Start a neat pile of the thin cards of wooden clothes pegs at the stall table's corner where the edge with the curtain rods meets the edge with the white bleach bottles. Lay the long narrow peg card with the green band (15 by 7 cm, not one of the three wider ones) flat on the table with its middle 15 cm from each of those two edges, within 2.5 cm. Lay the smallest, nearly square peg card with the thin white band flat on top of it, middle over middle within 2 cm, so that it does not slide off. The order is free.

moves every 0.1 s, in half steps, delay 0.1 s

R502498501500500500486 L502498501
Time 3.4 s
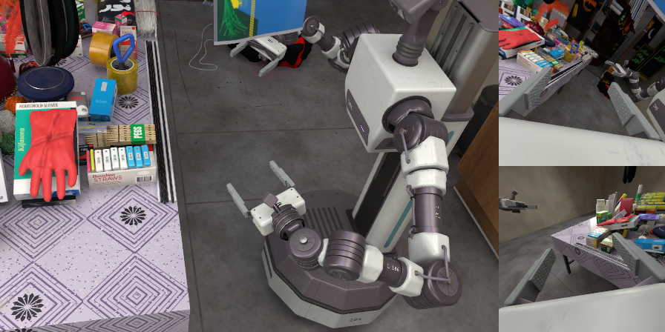C546 R531722577442507419419484557104e627747642 L533711447453507588584472547104e630721388

R490500498500504500500 L507498488500496500500
R475504493499512497500 L513498466500490500500
R452508486498522493500 L524498438500482500500
R434510481500532489500 L533500414500474500500
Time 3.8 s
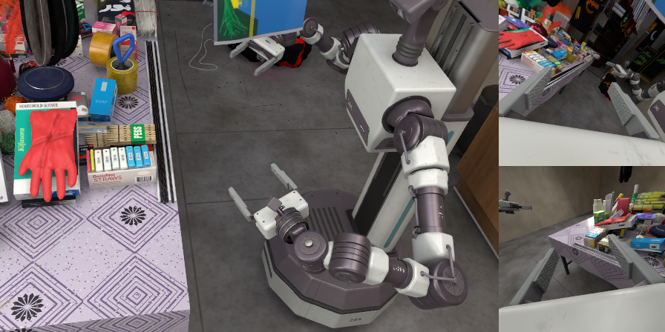C546 R528723576438508422422485560090e626748641 L534711443449507586582472551104e633720387

R421512478500538489500 L543500399500470500500e586510511
R417514477500540489500 L548498392500468500500
R416516478500540489500 L554498394500468500500
R415516480501542487500 L560498399500468500500
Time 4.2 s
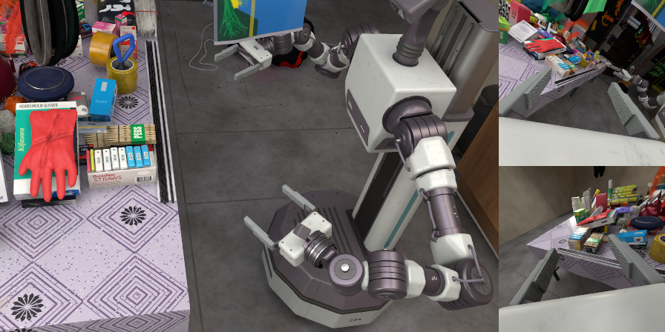C546 R513726571422512439437490577090e615752638 L542711424433507574570472566104e649721389

R415516480499542487500 L564500405500468500500
R416518479499542487500 L567498410500470500500
R417520477499540487500 L557498425500474500500
R416522472501540485500 L545498444500480500500
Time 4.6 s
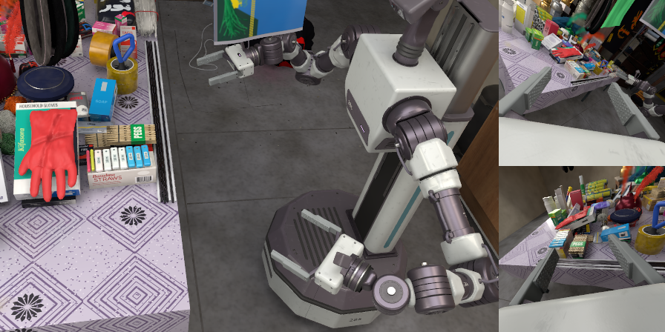C546 R496729567410519462460495592090e596756630 L554711405419507559555472579104e662726395

R430518475501534485500 L527500468500488500500
R448516478502524488500
R465512485502516490500
R471510487501514492500
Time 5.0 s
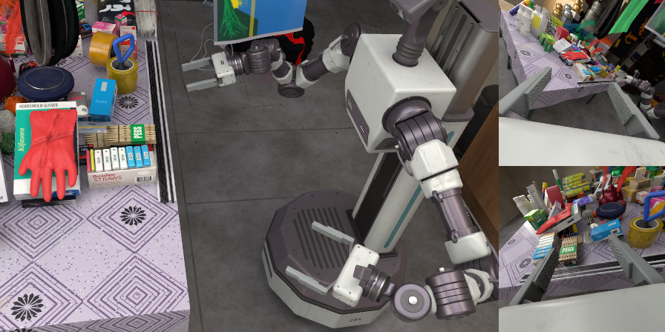C546 R484733562406527480479497598090e578761614 L558711399415507552549472583104e667728398

R472506485500512494500e486524430
R471510480498512493500e495518453
R467514474500512489500e472478511
R463522473501514485500e437440547
